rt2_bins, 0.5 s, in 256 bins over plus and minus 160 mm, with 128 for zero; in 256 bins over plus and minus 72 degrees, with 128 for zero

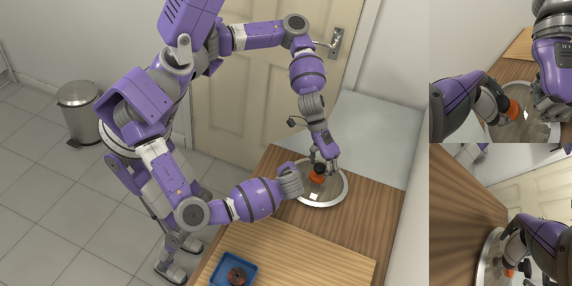R 483 60 31, 39 46 -80, -75 66 1, 26, tips 11 18 124, 14 76 125, 6 43 73, -10 41 65. L 535 118 84, -1 0 -100, -89 45 1, 48, tips 15 -15 125, 24 -78 125, 6 -78 126, -10 -40 66. Base. Camera 637 -804 1098, -33 61 -72, 88 47 0

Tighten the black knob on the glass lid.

0 128 128 128 128 128 128 187 128 128 128 128 128 128 128 128 128 128 128 128 129 128 128 128 127 228 126 128 128 128 128 128 128 128 128 128 128 128 128 128 128 128
